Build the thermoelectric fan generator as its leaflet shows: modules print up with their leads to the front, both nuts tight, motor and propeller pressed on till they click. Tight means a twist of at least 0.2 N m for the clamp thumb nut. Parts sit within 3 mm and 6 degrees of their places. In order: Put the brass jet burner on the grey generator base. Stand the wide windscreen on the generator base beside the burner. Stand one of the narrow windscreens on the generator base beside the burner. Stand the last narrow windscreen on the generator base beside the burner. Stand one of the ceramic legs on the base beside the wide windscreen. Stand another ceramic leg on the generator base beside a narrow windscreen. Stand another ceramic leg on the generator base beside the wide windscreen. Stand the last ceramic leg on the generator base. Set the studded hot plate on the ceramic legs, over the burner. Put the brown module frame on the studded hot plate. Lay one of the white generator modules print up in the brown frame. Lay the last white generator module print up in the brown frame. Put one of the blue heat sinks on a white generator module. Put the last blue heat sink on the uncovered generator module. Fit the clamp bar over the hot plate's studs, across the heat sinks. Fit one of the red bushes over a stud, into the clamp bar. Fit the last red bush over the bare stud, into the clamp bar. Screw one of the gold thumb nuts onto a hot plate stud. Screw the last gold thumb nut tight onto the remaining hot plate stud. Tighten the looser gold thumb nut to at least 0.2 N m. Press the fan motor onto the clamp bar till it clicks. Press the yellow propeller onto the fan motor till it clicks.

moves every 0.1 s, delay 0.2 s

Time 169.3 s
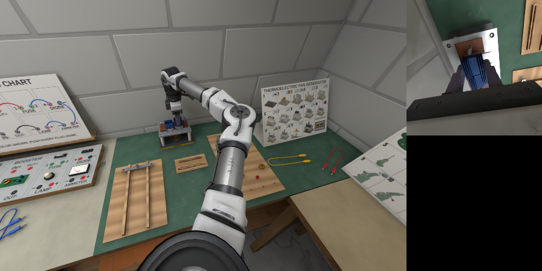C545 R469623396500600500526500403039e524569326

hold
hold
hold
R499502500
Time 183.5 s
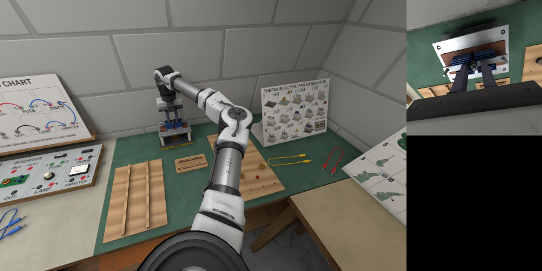C545 R463621394500600500596500526026e522571327

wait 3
R500496500
R500492500
R500486500
R502483499500501500500
R511482497500504500500
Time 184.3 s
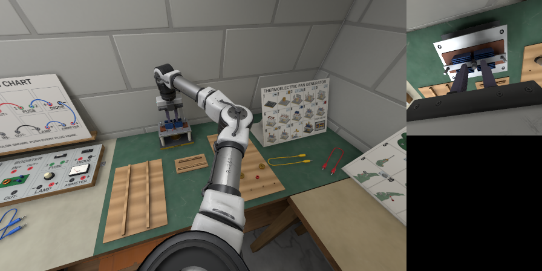C545 R463618394500600500596500526026e521569327

R522484495500509500500
R535491493500514500500
R544499491500519500500
R548507490500523500500
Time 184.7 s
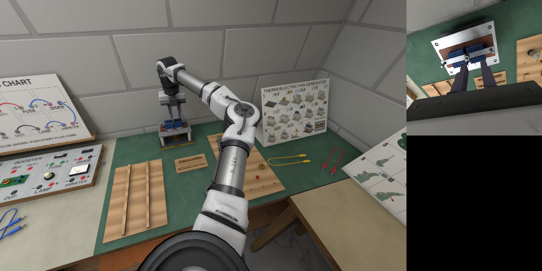C545 R471612392500600501599500515026e528566324

R548511489499525500500
R548514489499525500500
R548515489499525500500
R548515490500526500500
